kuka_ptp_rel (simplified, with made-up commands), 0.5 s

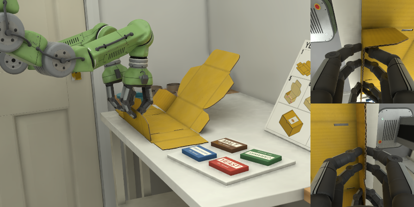R joints -21 -7 53 57 128 141 -34, 452 -45 61, -13 1 -99, -99 0 13, 0, tips 18 -6 144, 18 10 145, -18 9 146, -18 -6 144. L joints -12 -25 51 80 149 118 -27, 450 84 54, 15 -18 -97, 99 -1 15, 0, tips 18 6 146, 18 -6 146, -18 -6 146, -18 7 146. Torso joints 800. Base. Camera 10 -1593 467, 30 92 -23, 94 -33 -7

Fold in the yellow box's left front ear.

R: PTP_REL {A1 -0.02, A2 -0.24, A3 0.17, A4 0.16, A5 -0.03, A6 0.04, A7 -0.01}
R: GRIP(18.8)
R: SET_thumb({thumb_x 0.1, thumb_y -11.5, thumb_z 2.2})
R: SET_index({index_x 0.0, index_y 8.9, index_z 2.0})
R: SET_middle({middle_x 0.0, middle_y 8.9, middle_z 1.9})
R: SET_ring({ring_x 0.0, ring_y -13.3, ring_z 2.3})
L: PTP_REL {A1 -0.02, A2 -0.25, A3 0.06, A4 0.23, A5 -0.02, A6 -0.01, A7 0.01}
L: GRIP(0.2)
